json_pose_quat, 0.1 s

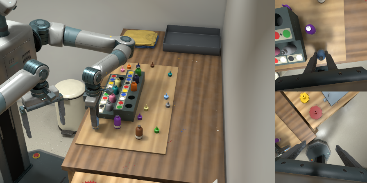R 440 -266 248, 0 0 -100, -54 -84 0, 128. L 472 49 51, 0 0 -100, 24 -97 0, 33. Base. Camera 1209 -1159 1211, -32 75 -57, 92 40 0
{"right": {"position": [0.440, -0.266, 0.248], "rotation": [0.000, -0.960, 0.280, 0.000], "gripper": 0.128}, "left": {"position": [0.472, 0.049, 0.051], "rotation": [0.001, -0.993, -0.122, 0.002], "gripper": 0.033}, "base": [0.000, 0.000, 0.000]}

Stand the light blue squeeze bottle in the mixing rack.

{"left": {"position": [0.476, 0.058, 0.086], "gripper": 0.031}}
